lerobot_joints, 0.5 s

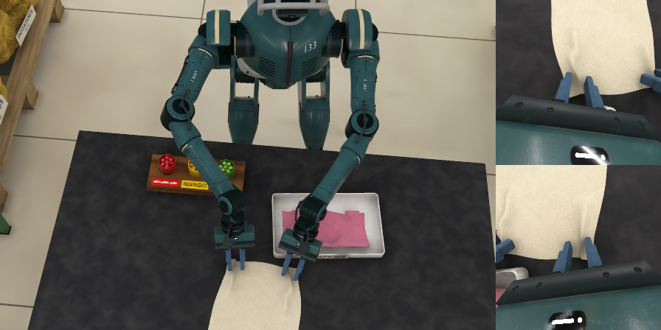R joints 96 22 -109 59 -98 51 41, 709 -166 17, 55 4 -83, 6 -100 0, 25. L joints 84 -1 -86 34 -106 47 15, 737 -11 17, 60 -28 -75, -42 -91 0, 25. Torso joints 267. Base. Camera 1416 -161 1812, -50 2 -87, 2 100 1
{"right_j1.pos": 95.8, "right_j2.pos": 21.9, "right_j3.pos": -109.4, "right_j4.pos": 59.3, "right_j5.pos": -98.0, "right_j6.pos": 50.7, "right_j7.pos": 41.2, "right_grip.pos": 23, "left_j1.pos": 83.7, "left_j2.pos": -1.1, "left_j3.pos": -86.2, "left_j4.pos": 34.4, "left_j5.pos": -106.4, "left_j6.pos": 46.7, "left_j7.pos": 14.7, "left_grip.pos": 23, "t1.pos": 267.1, "forward.pos": 0.0, "left.pos": 0.0, "turn_left.pos": 0.0}

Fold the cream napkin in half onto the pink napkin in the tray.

{"right_j1.pos": 95.1, "right_j2.pos": 20.4, "right_j3.pos": -109.3, "right_j4.pos": 57.7, "right_j5.pos": -98.0, "right_j6.pos": 50.5, "right_j7.pos": 41.0, "right_grip.pos": 6, "left_j1.pos": 83.3, "left_j2.pos": -3.1, "left_j3.pos": -86.1, "left_j4.pos": 31.8, "left_j5.pos": -105.9, "left_j6.pos": 46.5, "left_j7.pos": 13.7, "left_grip.pos": 6, "t1.pos": 266.5, "forward.pos": 0.1, "left.pos": 0.0, "turn_left.pos": 0.0}
